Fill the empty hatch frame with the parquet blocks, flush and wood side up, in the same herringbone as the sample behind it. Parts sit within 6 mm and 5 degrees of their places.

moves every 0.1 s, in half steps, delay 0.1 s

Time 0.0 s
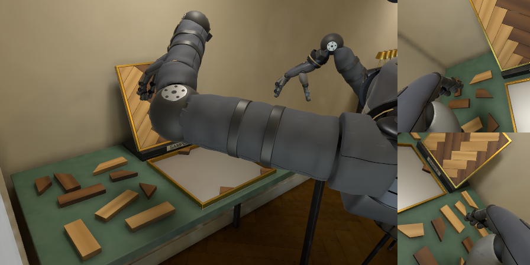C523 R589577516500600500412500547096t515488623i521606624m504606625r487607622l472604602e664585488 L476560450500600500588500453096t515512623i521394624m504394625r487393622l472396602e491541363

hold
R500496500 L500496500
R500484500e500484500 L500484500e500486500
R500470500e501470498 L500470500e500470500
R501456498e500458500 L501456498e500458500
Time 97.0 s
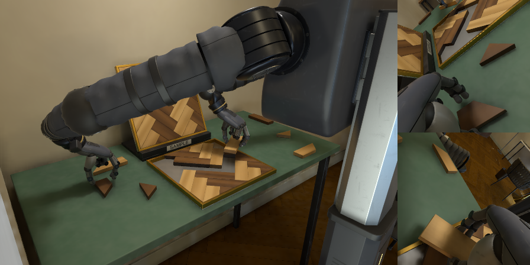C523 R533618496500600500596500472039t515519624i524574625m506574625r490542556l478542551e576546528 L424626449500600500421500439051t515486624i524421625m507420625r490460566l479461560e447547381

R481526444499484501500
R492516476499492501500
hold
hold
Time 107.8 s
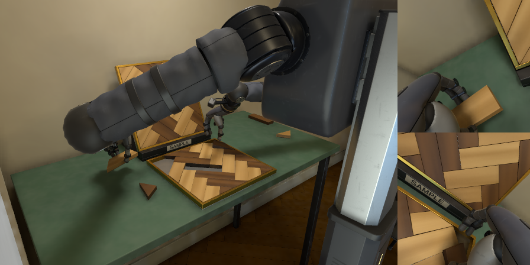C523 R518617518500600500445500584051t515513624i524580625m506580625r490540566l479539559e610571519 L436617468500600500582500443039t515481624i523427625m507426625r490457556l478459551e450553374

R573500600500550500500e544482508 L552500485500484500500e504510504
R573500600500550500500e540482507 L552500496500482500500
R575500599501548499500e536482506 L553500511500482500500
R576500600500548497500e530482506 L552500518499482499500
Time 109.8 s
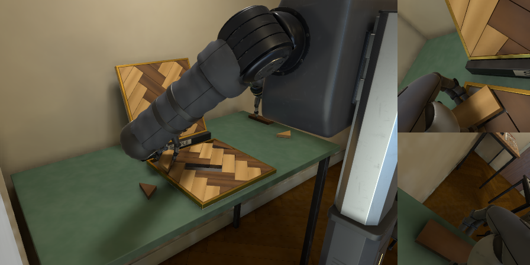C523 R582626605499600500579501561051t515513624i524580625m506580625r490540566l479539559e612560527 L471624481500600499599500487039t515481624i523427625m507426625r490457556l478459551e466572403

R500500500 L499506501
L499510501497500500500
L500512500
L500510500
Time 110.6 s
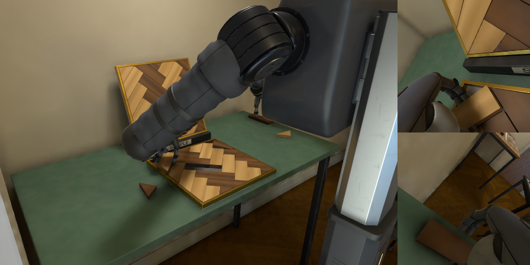C523 R582626605500600500579500562051t515513624i524580625m506580625r490540566l479539559e612560527 L471627481500600498599500487039t514481624i524427625m507426625r490457556l478459551e467572404

Lt500502500i500498500m500498500
L500498500t500503500i500497500m500497500
L500492500t500504500i500496500m500496500e495492506
L500484500t500503500m500496500r500502504l500500502
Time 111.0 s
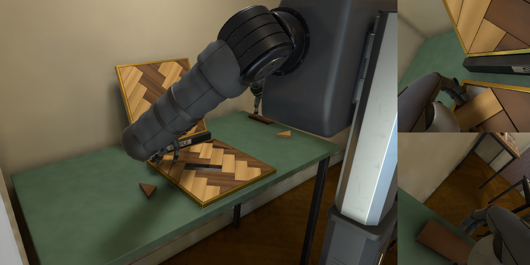C523 R582626605500600500579500562051t515513624i524580625m506580625r490540566l479539559e612560527 L471627481500600498599500487044t514483624i524424625m507424626r490457556l478459551e467572403

L499476499r500501503l500501503
L500470500t501500500i500499500r500502507l501502506
L500478500t501500500i500499500r500501505
Lr500500504l500500503
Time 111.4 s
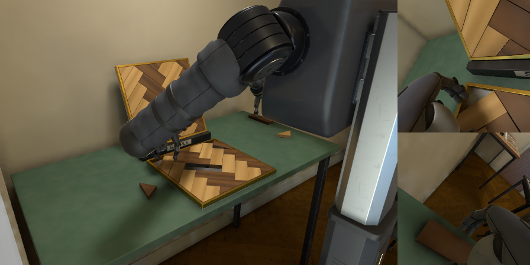C523 R582626605500600500579500562051t515513624i524580625m506580625r490540566l479539559e612560527 L471622481500600498599500487050t514486624i524421625m507420626r490459560l478460555e465570404

Lr500500502l500500502
Lr500500502
L503496503
L512484514499500501500r500501501l500500501
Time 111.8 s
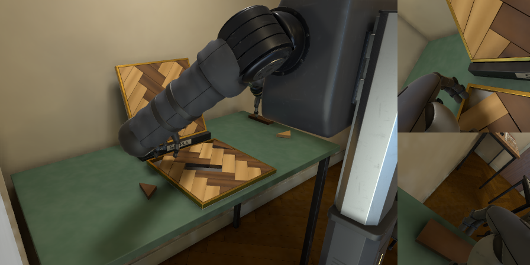C523 R582626605500600500579500562051t515513624i524580625m506580625r490540566l479539559e612560527 L471621481500600498599500487051t515486624i524420625m507420626r490459565l479461559e465570404

L527472530500500503500
L552478559502500504500
L574492585502500507500e558500594
L585500597503500508500e574496606
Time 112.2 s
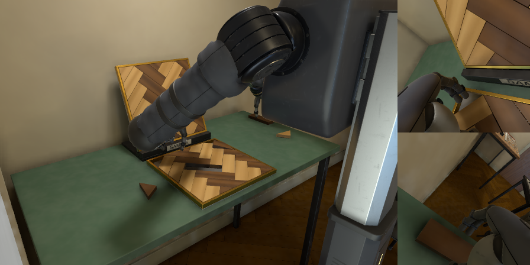C523 R582626605500600500579500562051t515513624i524580625m506580625r490540566l479539559e612560527 L479617490498600499599502487051t515486624i524420625m507420626r490460566l478461559e469570412

L586500598503500508500e583492601
L587500597502500507500e583474601
L583500590503500506500e575450602
L561506570503500506500e562458574
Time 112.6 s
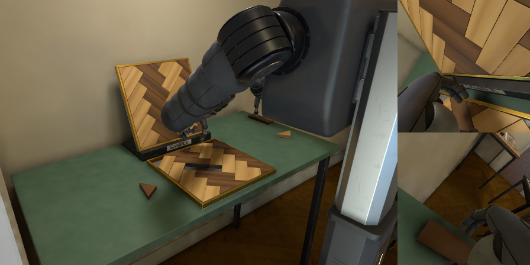C523 R582626605500600500579500562051t515513624i524580625m506580625r490540566l479539559e612560527 L495617509493600499599507487051t515486624i524420625m507420626r490460566l478461559e486568434

L537516542e551482539
L516528518501500501500e532502513
L504530504
L500530497
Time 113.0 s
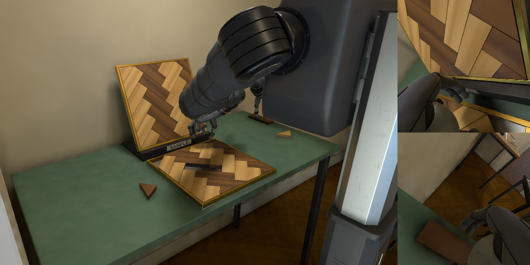C523 R582626605500600500579501562051t515513624i524580625m506580625r490540566l479539559e612560527 L504621520490599501599511487051t515486624i524420625m507420626r490460566l478461559e497562445

L501526499
L504516498
L508506500
L508502500
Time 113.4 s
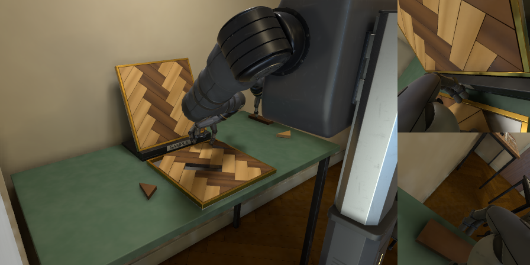C523 R582626605500600500579500562051t515513624i524580625m506580625r490540566l479539559e612560527 L505626519489599501599511487051t515486624i524420625m507420626r490460566l478461559e499564445

L507500498
L507498498
L507498498
L506500500
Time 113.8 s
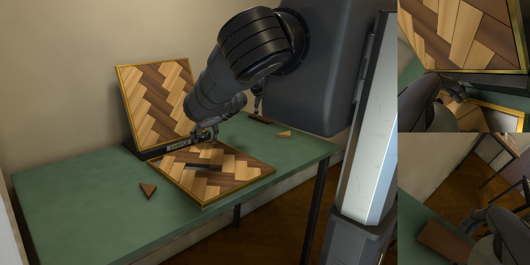C523 R582626605500600500579500562051t515513624i524580625m506580625r490540566l479539559e612560527 L506626519489599501599511487051t515486624i524420625m507420626r490460566l478461559e501564445

L501500499
L497492500
L493484499500500497500
L486472501500500489500
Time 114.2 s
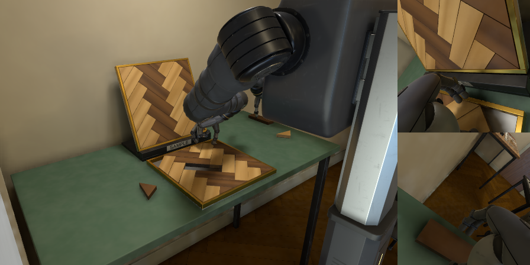C523 R582626605500600500579500562051t515513624i524580625m506580625r490540566l479539559e612560527 L507626519489599501599511487051t515486624i524420625m507420626r490460566l478461559e501564445

L482464502498500479500e459478497
L487474502e469480498
Le487490502
L501500499499500499500
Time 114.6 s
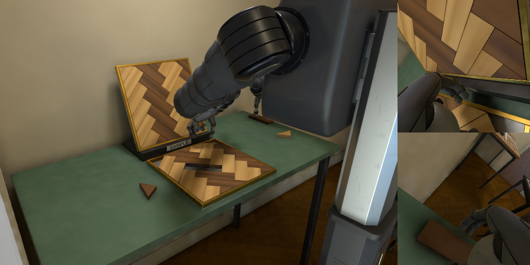C523 R582626605500600500579500562051t515513624i524580625m506580625r490540566l479539559e612560527 L505620519500600500599500487051t515486624i524420625m507420626r490460566l478461559e494561444

hold
hold
R500510500 L499494499500506500500t500497500i500503500m500503500
R500522500t500504500i500496500m500495500 L499490499500512500500t500495500i500502500m500503499e481490497
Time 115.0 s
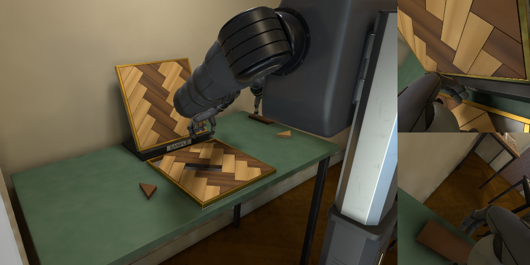C523 R582626605500600500579500562051t515513624i524580625m506580625r490540566l479539559e612560527 L505620519500600500599500487051t515486624i524420625m507420626r490460566l478461559e494561444

R500526500t500512500i500488500m500488500 L500488500500518500500t500498500i500502500m500502500e476488494
R500520500t500512500i500488500m500488500 L500490500500524500500t500495500i500502500m500503500e473492491
R499512499t500501500i500500499m500499500 L500494500500532500500t500501500i500501500m500501500e468496484
Rt501508498i499500499m500499498r500500498l500500499 L500498500500538500500t500501500
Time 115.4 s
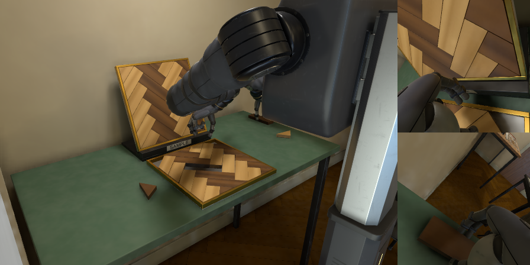C523 R583631605500600500579500562040t515518625i524573626m507573626r490540566l479539559e610561527 L505617519500600500596500472043t515481624i524423625m507424625r490460566l478461559e489559443

Rt501514497i499497499m500496497r500500497l501500497 L500500500500542500500m500499500
Rt501514497i499494499m500494498r500500497 L499500499500544500500
R500496500t501514497i499492499m499492498r500500497l501501497 L499500499500542500500
R503488500t501513498r500500497 L500500500501542499500e462486479
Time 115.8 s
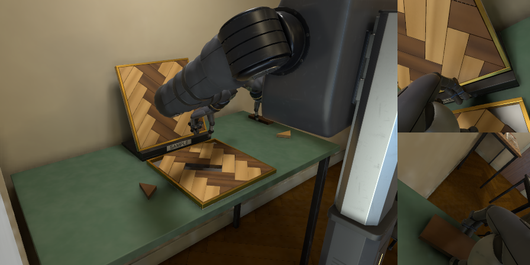C523 R582631605500600500579500562040t515520624i523574625m507574625r490540563l479539557e610561527 L505617519500600500583500444045t515483624i524424625m507423625r490460566l478461559e482559439

R501476501r500500497l500500498 L500500500501542499500
R499464499500498500500r500500497l500500498 L500498500500542500500
R491458489500490500500 L500500500500542500500
R486456476500480500500t501515497i500493499r500501497l500501498 L500500500500542500500
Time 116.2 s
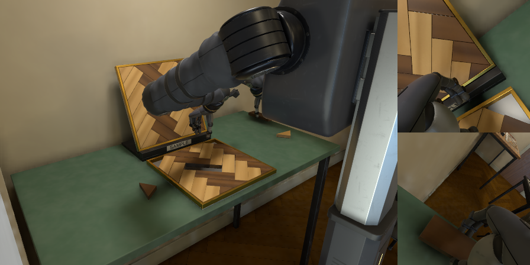C523 R582627605500600500578500562039t515519624i523574625m506574625r490540560l479540554e612560527 L505617519500600500564500423045t515483624i524424625m507423625r490460566l478461559e474556435

R473458453500460500500 L500500497501542499500e470482483
R462460432500442500500 L501498499501542499500
R456476421500434500500r500501499l500501499 L499498499500542500500
R453492418499432501500e567484489 L499500499500544500500
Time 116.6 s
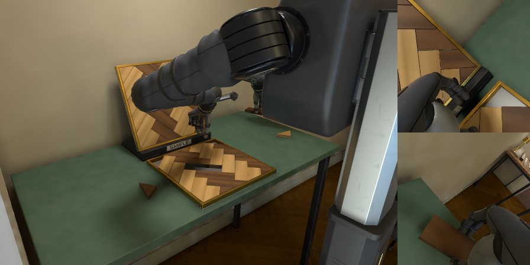C523 R576617594500600500554500584039t515519624i524574625m506574625r490541557l478541552e626559525 L505617519500600500534500406045t515483624i524424625m507423625r490460566l478461559e468552431

R453500418497432500500e555480491 L499500499500544500500
R453500421499432499500r499501499l500500499e546480491 L497500497500542500500
R453502421500432500500e539482493 L493498490501542499500
R454502423499432501500 L488500478500542497500
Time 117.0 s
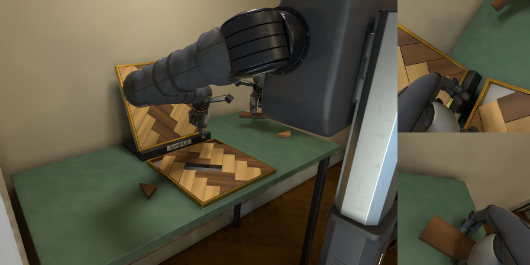C523 R566617577501600500506500600039t515519624i524574625m506574625r490542556l478542551e638555523 L504617519499600500502500400045t515483624i524424625m507423625r490460566l478461559e464548429

R453498421499432501500 L483498468500542500500
R453498421499432501500 L477500460500542500500
R454500423499434501500 L470500447500542500500
R454500423500434500500 L465500438500542500500
